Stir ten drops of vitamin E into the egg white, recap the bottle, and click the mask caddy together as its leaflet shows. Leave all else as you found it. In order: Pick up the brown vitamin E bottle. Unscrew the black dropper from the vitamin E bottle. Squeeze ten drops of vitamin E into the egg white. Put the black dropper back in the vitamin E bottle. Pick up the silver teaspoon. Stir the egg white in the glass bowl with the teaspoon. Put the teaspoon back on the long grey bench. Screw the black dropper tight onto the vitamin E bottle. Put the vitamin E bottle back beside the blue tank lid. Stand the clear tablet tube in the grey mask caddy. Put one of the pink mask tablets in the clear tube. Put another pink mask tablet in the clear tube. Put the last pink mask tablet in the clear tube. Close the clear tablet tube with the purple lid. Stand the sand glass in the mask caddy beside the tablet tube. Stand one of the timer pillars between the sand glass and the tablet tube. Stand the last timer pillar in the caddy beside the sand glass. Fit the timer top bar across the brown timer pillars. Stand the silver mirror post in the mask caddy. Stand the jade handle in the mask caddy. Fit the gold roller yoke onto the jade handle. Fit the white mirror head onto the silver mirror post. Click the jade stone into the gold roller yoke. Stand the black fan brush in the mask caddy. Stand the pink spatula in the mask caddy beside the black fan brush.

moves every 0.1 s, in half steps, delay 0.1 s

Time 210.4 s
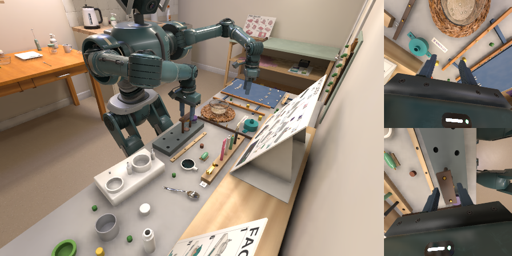C535 R499625446500600500417500556043e471546380 L575612494500600499507501600054e550547565

R503472498500500500497
R520462483
R537462467
R555472450
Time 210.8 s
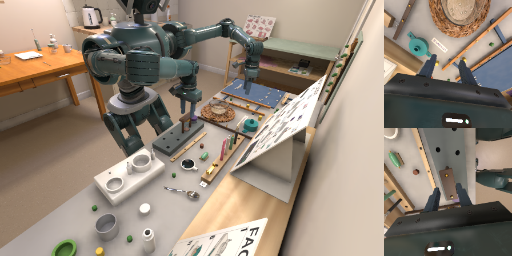C535 R501619444500600500417500556040e469543379 L575612494500600499507501600054e550547565

R568484438
R572490436
R572490436
R573490434
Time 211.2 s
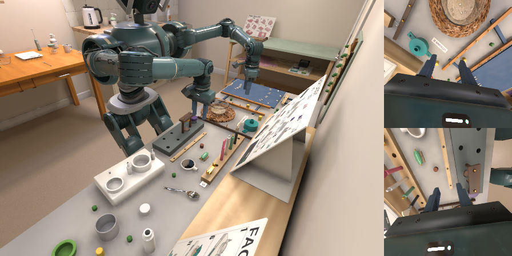C535 R515615432500600500417500556040e466544376 L575612494500600499507501600054e550547565

R573490434
R573490434
R570492437500500500500e520504517
R566494442
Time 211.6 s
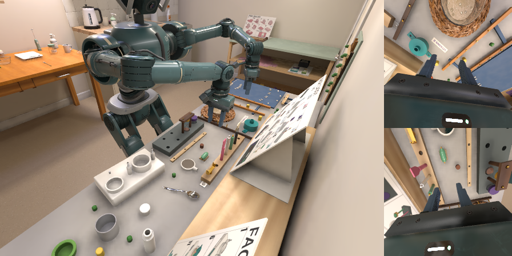C535 R531612417500600500417500556040e468546377 L575612494500600499507501600054e550547565

R557498449
R536510468
R516520488
R504516499
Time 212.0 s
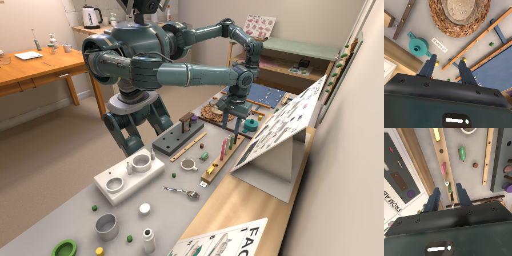C535 R543612406499600501417499556040e472548381 L575612494500600499507501600054e550547565

R500506500
hold
hold
hold
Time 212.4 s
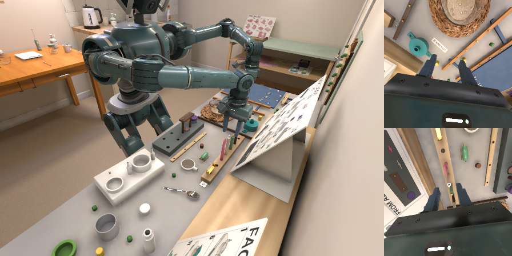C535 R543614406500600500417500556040e473549381 L575612494500600499507501600054e550547565

R501512502500500500485
R500524503
R498538501
R498544501
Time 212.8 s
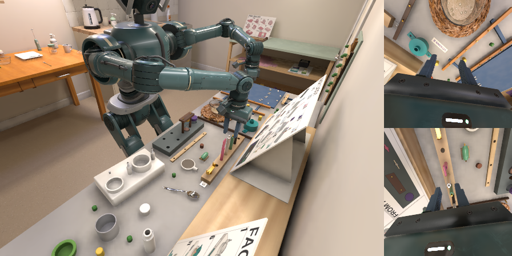C535 R543618406500600500417500556025e473552381 L575612494500600499507501600054e550547565

R501540502500498500500
R501528502
R500516500
R500504500
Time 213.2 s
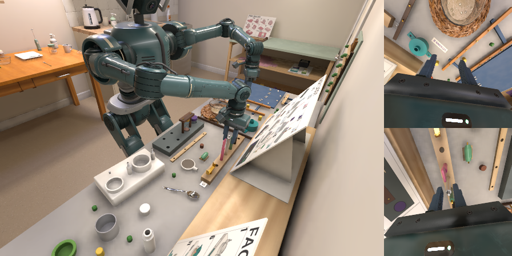C535 R543625406500600500417500555025e474555382 L575612494500600499507501600054e550547565

hold
R500500500500500500475
hold
hold
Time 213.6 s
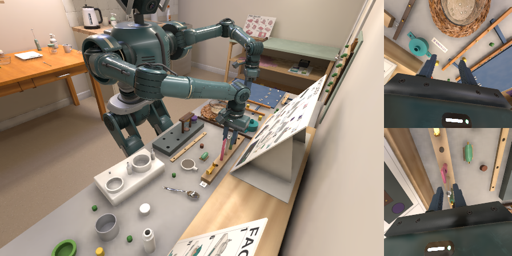C535 R543626406500600500417500555018e474555382 L575612494500600499507501600054e550547565

hold
hold
hold
hold
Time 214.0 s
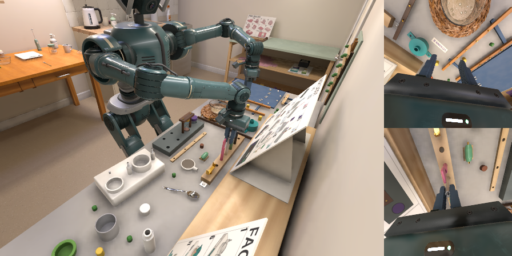C535 R543626406500600500417500555011e474555382 L575612494500600499507501600054e550547565

hold
R500484500
R500464500
R497440502
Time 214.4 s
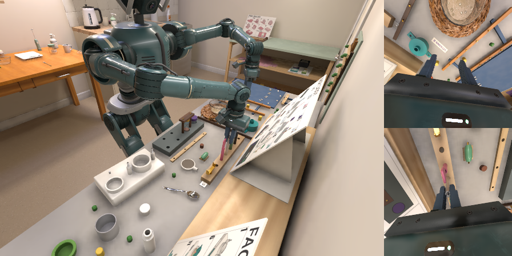C535 R543625406500600500417500555011e474555382 L575612494500600499507501600054e550547565

R485430506500498500500
R453450518500494500500
R420478530500488500500
R404494535500486500500e448474461
